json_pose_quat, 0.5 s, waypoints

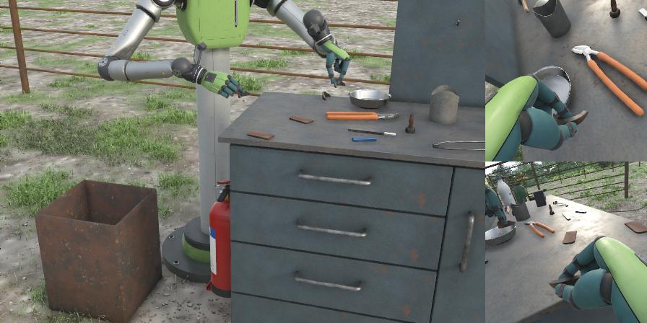R 473 -61 941, -1 81 -59, 96 17 22, 0, tips 15 40 124, 17 55 126, 7 45 62, -10 43 56, -22 41 51. L 603 247 980, 6 -13 -99, -60 -80 6, 0, tips 15 -40 124, 16 -56 125, 6 -45 63, -10 -43 56, -22 -42 51. Camera 2200 -747 1409, -86 35 -37, 37 93 0
{"right": {"position": [0.473, -0.061, 0.941], "rotation": [0.276, -0.534, -0.713, -0.360], "gripper": 0.000, "thumb": [0.015, 0.040, 0.124], "index": [0.017, 0.055, 0.126], "middle": [0.007, 0.045, 0.062], "ring": [-0.010, 0.043, 0.056], "little": [-0.022, 0.041, 0.051]}, "left": {"position": [0.603, 0.247, 0.980], "rotation": [0.050, 0.947, -0.312, 0.049], "gripper": 0.000, "thumb": [0.015, -0.040, 0.124], "index": [0.016, -0.056, 0.125], "middle": [0.006, -0.045, 0.063], "ring": [-0.010, -0.043, 0.056], "little": [-0.022, -0.042, 0.051]}}

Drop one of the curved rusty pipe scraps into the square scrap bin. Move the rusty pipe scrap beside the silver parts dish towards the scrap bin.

{"right": {"position": [0.432, -0.170, 0.903], "rotation": [0.213, -0.644, -0.620, -0.395], "thumb": [0.017, 0.052, 0.120], "index": [0.018, 0.044, 0.121], "middle": [0.007, 0.044, 0.063], "ring": [-0.010, 0.044, 0.056], "little": [-0.021, 0.040, 0.052]}, "left": {"position": [0.543, 0.156, 0.965], "rotation": [0.041, 0.884, -0.464, 0.043], "thumb": [0.016, -0.049, 0.121], "index": [0.018, -0.045, 0.122], "middle": [0.006, -0.044, 0.064], "ring": [-0.010, -0.042, 0.056]}}
